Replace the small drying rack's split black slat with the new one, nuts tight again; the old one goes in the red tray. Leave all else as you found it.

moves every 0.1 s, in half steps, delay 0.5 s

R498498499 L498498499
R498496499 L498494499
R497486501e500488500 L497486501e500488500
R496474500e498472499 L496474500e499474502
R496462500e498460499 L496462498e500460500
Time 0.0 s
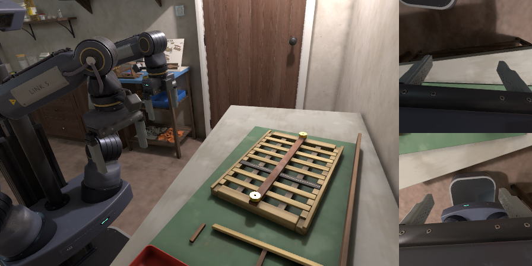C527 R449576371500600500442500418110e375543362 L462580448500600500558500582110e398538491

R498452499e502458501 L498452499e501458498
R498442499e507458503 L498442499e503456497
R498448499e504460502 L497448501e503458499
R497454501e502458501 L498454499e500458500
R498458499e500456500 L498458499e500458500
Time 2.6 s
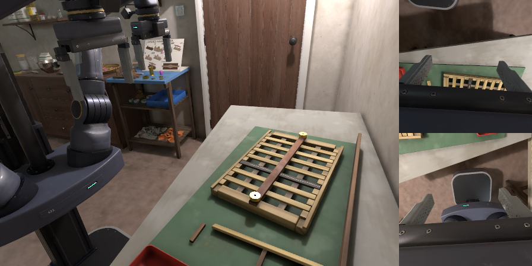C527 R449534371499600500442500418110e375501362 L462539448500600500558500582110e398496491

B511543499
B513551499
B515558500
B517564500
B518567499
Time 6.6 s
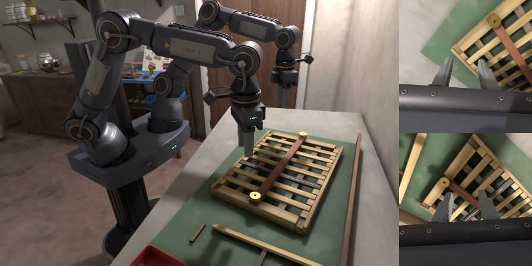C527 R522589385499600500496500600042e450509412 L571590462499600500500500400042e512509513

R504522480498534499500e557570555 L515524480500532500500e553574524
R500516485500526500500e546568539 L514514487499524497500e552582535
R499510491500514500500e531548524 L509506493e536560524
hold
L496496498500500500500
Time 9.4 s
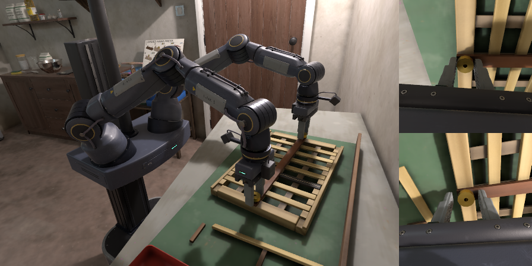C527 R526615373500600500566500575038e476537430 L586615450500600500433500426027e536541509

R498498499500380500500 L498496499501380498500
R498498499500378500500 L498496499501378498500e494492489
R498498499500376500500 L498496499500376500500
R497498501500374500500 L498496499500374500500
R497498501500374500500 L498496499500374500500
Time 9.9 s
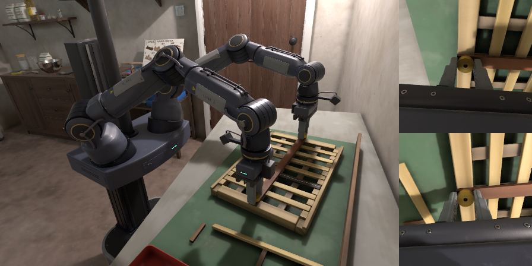C527 R526615373500600500555500584027e475536430 L586615450500600500443500418027e536541508

R497498501500376500500e490486478 L497496501500376500500
R497498501500376500500 L497496501500376500500
R497498501500376500500 L497496501500376500500
R497498501500374500500 L496496500500374500500e494494484
R496498500501374498500 L496496500500372500500
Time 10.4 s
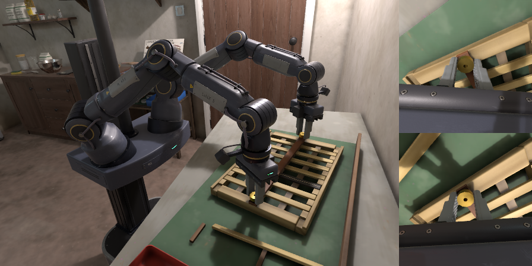C527 R526615372500600500450500587027e472531424 L586615450500600500548500412027e534537506

R496498500500376500500e487492473 L496496498500376500500
R496498500500374500500 L496496498500376500500
R498498499500378500500 L498496499500378500500
R498498499500376500500 L498496499500376500500
R498498499500376500500 L498496499500376500500
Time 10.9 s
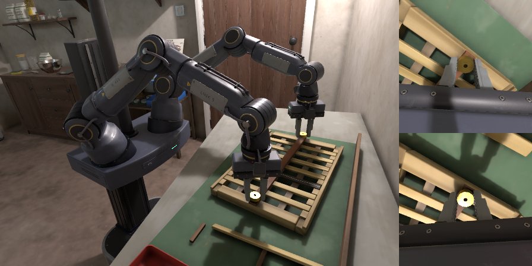C527 R526615373500600500402500482027e467526416 L586615450500600500599500516027e531533502

R498498499500376500500e489498474 L496496498500376500500
R498498499500378500500 L496496498500376500500
R497498501500378500500 L496498500500376500500
R497498501500376500500 L497498501500376500500e494500484
R497498501500374500500 L498498499500376500500
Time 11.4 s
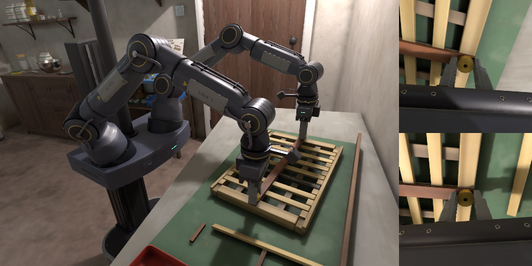C527 R526615373500600500464500407027e464524410 L586615450500600500539500592027e529530498

R498498499500374500500 L498496499500374500500
R498498499500376500500 L498496499498376499500
R498498499501374498500e489506474 L498496499500374500500
R497498501500376500500 L497496501500376500500
R497498501500376500500 L497498501500376500500
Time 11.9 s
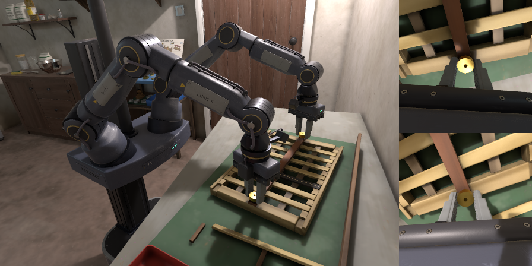C527 R526615373500600500568500426027e461523403 L586615450500600500434500575027e526528492

R497498501500382500500 L497498501500382500500
R497498501500412500500 L497498501500410500500
R497498501500438500500 L497498501500438500500e492504477
R497498501501456498500 L497500503500456500500e480508450
R497498501500460500500 L497500503500460500500e466518421
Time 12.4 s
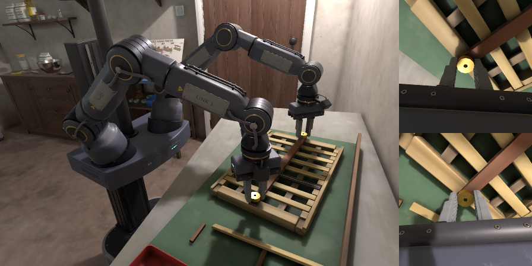C527 R526615372500600500595500530027e457524395 L586615449500600500404500472027e523526487

R497498501500460500500e494512478 L497500503502460501500e460534405
R497500501500462500510e482528449 L497500501502462501510e462548406
R497498501500474500507e483530452 L498498499501474498507e474542433
hold
R499498502
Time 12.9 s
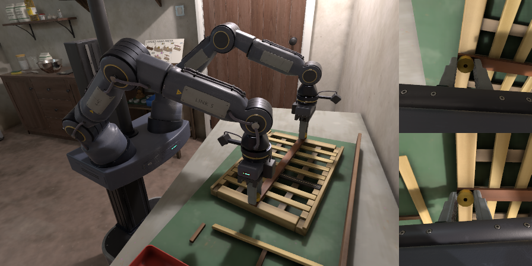C527 R526615372500600500550500587027e455525390 L586615449500600500448500415027e519526479

L498498504
hold
hold
hold
hold
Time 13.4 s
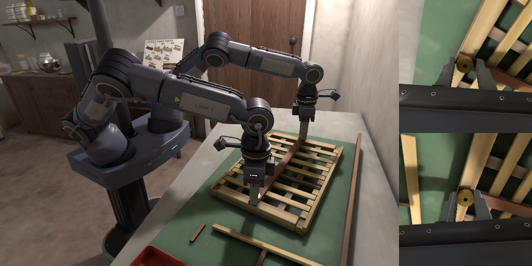C527 R526615372500600500526500597032e452529382 L586614449500600499472499404037e511533462

hold
R499498502 L499500502
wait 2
L499498502
hold
R499498502500504500500 L499498502500506500500
R499498502501544498500 L497498501500544500500
R497498501501592498500 L497498501500590500500
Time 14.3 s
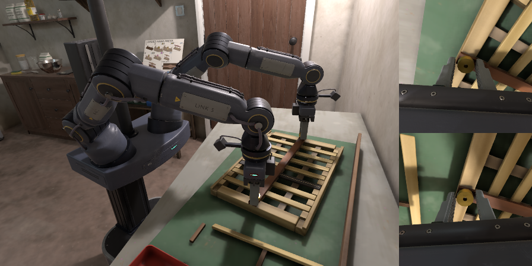C527 R526615373500600500526500597034e452529383 L586615449500600500472500404034e511533461

R496498500500618500500 L497498501500616500500
R497498501500624500500 L499498502500624500500
R500500500500622500500 L497498501500624500500
R499498502500624500500 L497498501500624500500e510494517
R497498501500624500500 L497498501500624500500
R497498501500622500500 L497498501500624500500
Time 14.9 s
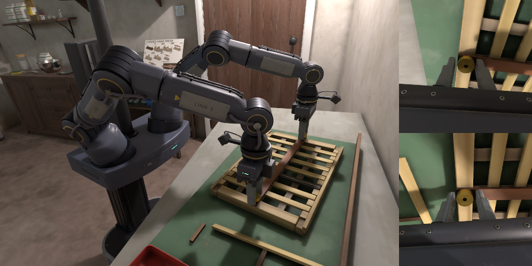C527 R526615373501600500564499577034e453528384 L586615450500600500434500425034e512532463

R498500499502624501500 L499498502500624500500
R499498502500622500500 L498498499500622500500
R497498501500624500500 L498498499500624500500
R497498501501622498500 L497498501500622500500
R498500499501624498500 L497498501500622500500
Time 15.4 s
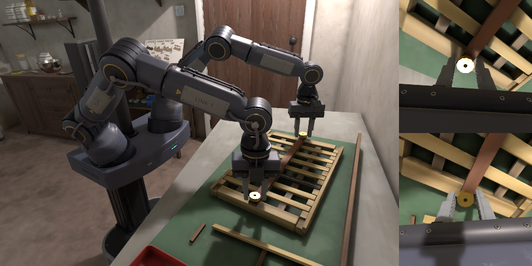C527 R526615373500600500597500475034e455525390 L586615450500600500404500527034e514529469

R497500501500626500500 L497498501500626500500
R497498501502626501500 L499498502500626500500
R497498501503626499500e518502534 L497498501500626500500
R498498499500624500500 L498498499500624500500
R499498502500622500500 L497498501500622500500e511506515
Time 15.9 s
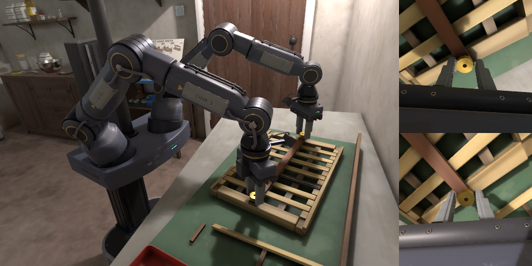C527 R526615372501600500521500402034e458523397 L586615450500600500481500598034e518527476

R498498499500622500500 L498498499500624500500
R496500500501624498500 L496498498500624500500
R497500501501626498500 L497498501500626500500
R497498501500626500500 L497498501500626500500
R498498499502626501500 L497498501500626500500
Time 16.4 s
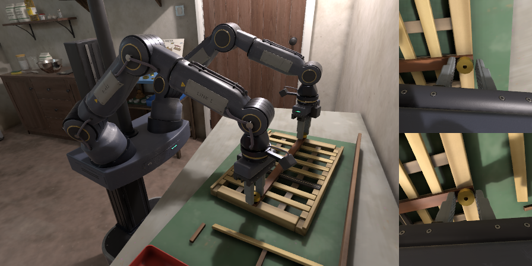C527 R526615373500600500421500439034e462523406 L586615450500600500581500559034e521526483

R498498499502626501500 L498498499500626500500
R498498499501624498500 L497498501500624500500
R497500501500624500500 L498498499498624499500
R497500501500624500500 L497498501498624499500
R497500501500618500479e519520527 L497498501500620500479
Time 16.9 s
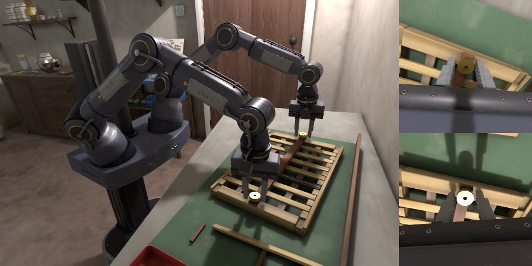C527 R526615373500600500411500545034e466524413 L586615450500600500588500453034e524527489

R498498499500582500500 L497498501501582498500
R498498499500532500500 L498498499500532500500
hold
hold
hold
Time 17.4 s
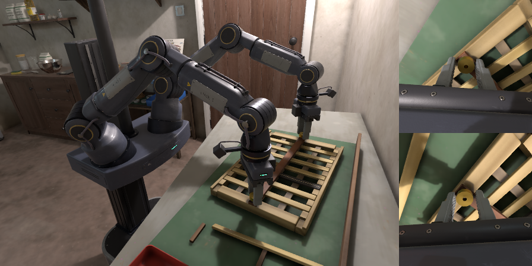C527 R526615373500600500512500599034e470529422 L586615450500600500485500401034e528529496

R497498501500494500500 L498498499501494498500
R497500501500456500500 L498498499501454498500
R497500501500408500500 L498498499500408500500
R497500501500382500500 L498498499500382500500
R497498501500376500500 L497498501501376498500
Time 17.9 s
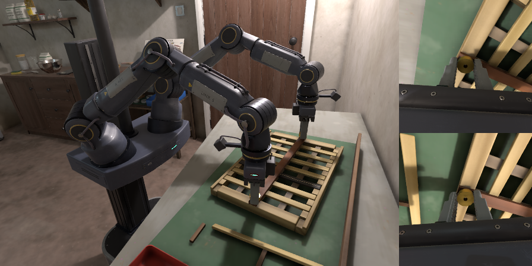C527 R526615372500600500526500597027e471529423 L586615450500600500471500404027e528530497

R497498501500374500500 L497498501501374498500
R497498501500376500500 L497498501500376500500e486494470
R497498501500374500500 L497498501500374500500
R497498501500376500500e489496474 L497498501500376500500
R497498501500376500500 L497498501500378500500
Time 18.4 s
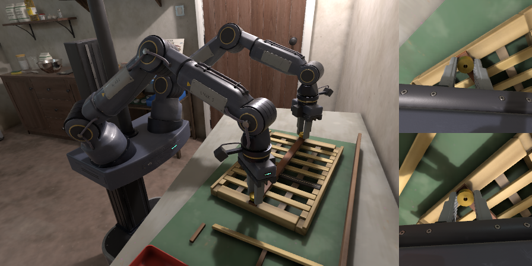C527 R526615372500600500452500588027e468527417 L586615450500600500546500411027e526528493

R497498501500374500500 L497498501500374500500
R497498501500374500500 L497498501500374500500
R497498501500376500500 L497498501502376501500
R497498501500374500500 L497498501500374500500
R497498501500374500500 L497498501500374500500
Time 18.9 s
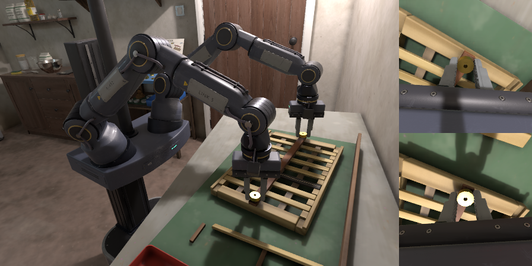C527 R526615373500600500400500506027e465524412 L586615450500600500600500491027e523526488

R497498501500374500500 L497498501500374500500
R497498501500374500500 L498498499500374500500
R497498501498374499500 L498498499500374500500
R497498501498378499500e492506477 L498498499500376500500
R498498499498378499500 L497498501500376500500
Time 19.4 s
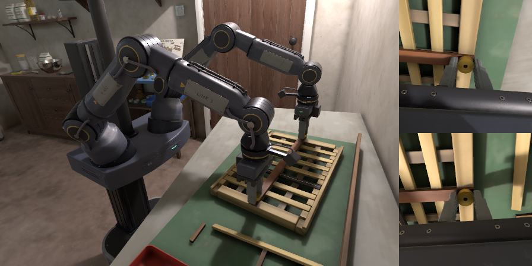C527 R526615373500600500451500413027e461523404 L586615450500600500551500586027e520526482

R498498499498376499500 L497498501500376500500e488514467
R498498499498374499500 L497498501500376500500
R498498499498376499500 L498498499500376500500
R498498499498376499500 L498498499500376500500
R498498499500374500500 L497498501500374500500
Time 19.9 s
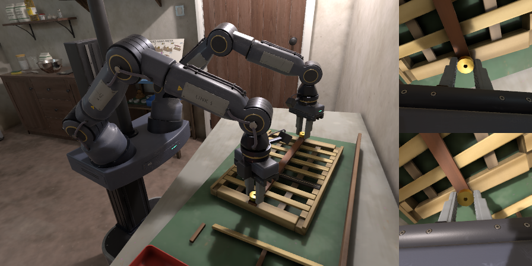C527 R526615373500600500566500425027e457524395 L586614450500600500435500576027e517527474

R497498501500376500500 L497498501500376500500
R497498501500374500500 L497498501500374500500
R497498501500376500500 L497498501500376500500
R497498501500382500510 L497498501500380500510e494522474
R497498501500420500507 L497498501500420500507
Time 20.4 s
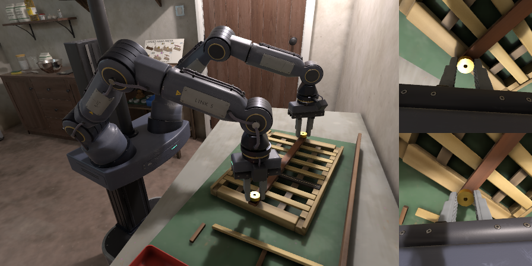C527 R526614372500600500596500527027e454526388 L586614449500600500403500475027e513530467

L499498502500468500500
R499498502500494500500 L499498502500494500500
hold
hold
hold
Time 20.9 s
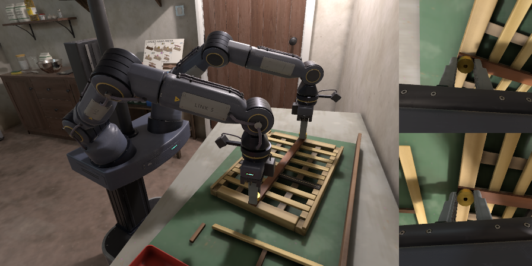C527 R526614372500600500528500596028e452530382 L586614449500600500469500405027e511533461

hold
R497500501500550500500 L497500501500550500500
R497500501500600500500 L497500501500600500500
R497498501501622498500 L499498502500622500500
R497496501501622498500 L499496502500622500500
R499498502500624500500 L497496501500626500500
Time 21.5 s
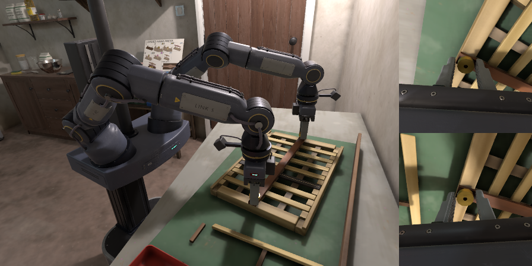C527 R526614373500600500526500597034e452530382 L586614449500600500472500404034e511533461

R499498502500626500500e519490532 L497498501500626500500e511492520
R499498502500626500500 L497500501500626500500
R498498499500626500500 L497498501500626500500
R497500501500624500500 L499498502500624500500
R497500501500624500500 L500498500500624500500
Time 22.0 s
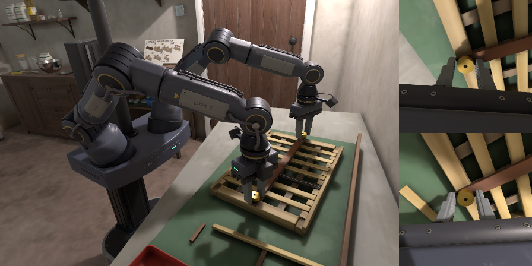C527 R526614372501600500591499540034e453527386 L586614449500600500408500462034e513530466

R497498501503624499500 L498498499500624500500
R498498499503626499500 L497498501500626500500
R497498501500626500500 L497498501500626500500e513500521
R497498501500624500500 L497498501500624500500
R499498502500624500500 L497498501500624500500
